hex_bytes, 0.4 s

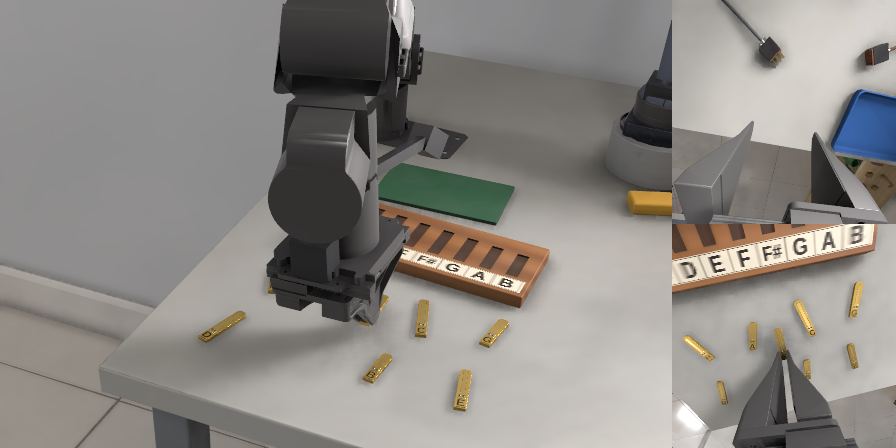R 39 458 623, 7 100 -2, 90 -7 -43, 8. L 440 375 433, 1 100 4, 93 1 -37, 75. Camera 481, 2 52 85, 100 -3 0

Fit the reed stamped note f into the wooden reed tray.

BAF7CF64F86E7D4821F50800800800800800800000
